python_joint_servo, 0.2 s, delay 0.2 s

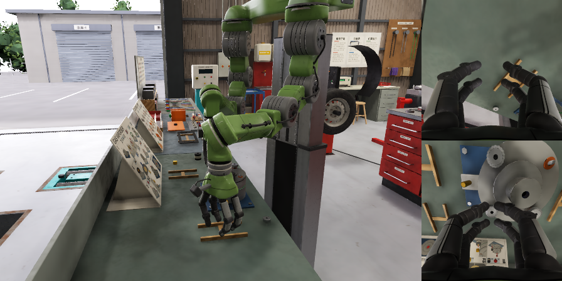R joints -39 -27 56 83 121 147 86, 340 15 133, 0 0 -100, 28 96 0, 7, tips 18 -11 147, 18 12 146, -18 12 147, -18 -12 147. L joints 20 -3 61 38 140 118 -140, 514 355 99, -1 0 -100, 18 -98 0, 37, tips 19 27 146, 18 -26 147, -18 -26 147, -18 27 146. Torso joints 848. Base. Camera 863 918 519, -48 -83 -28, -87 50 -1
right.servo_j([-0.685, -0.464, 0.972, 1.446, 2.112, 2.559, 1.508])
right.gripper.move(0.007)
right.move_thumb(0.018, -0.011, 0.147)
right.move_index(0.018, 0.012, 0.146)
right.move_middle(-0.018, 0.012, 0.147)
right.move_ring(-0.018, -0.012, 0.147)
left.servo_j([0.347, -0.044, 1.056, 0.660, 2.444, 2.067, -2.438])
left.gripper.move(0.037)
left.move_thumb(0.019, 0.027, 0.146)
left.move_index(0.018, -0.026, 0.147)
left.move_middle(-0.018, -0.026, 0.147)
left.move_ring(-0.018, 0.027, 0.146)
torso.move(0.848)
base.move(0.000, 0.000, 0.000)

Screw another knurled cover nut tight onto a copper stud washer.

right.servo_j([-0.687, -0.541, 1.108, 1.321, 2.211, 2.426, 0.625])
right.move_thumb(0.018, -0.012, 0.147)
right.move_middle(-0.018, 0.011, 0.147)
right.move_ring(-0.018, -0.011, 0.146)
left.gripper.move(0.038)
left.move_index(0.018, -0.027, 0.146)
left.move_middle(-0.018, -0.027, 0.146)
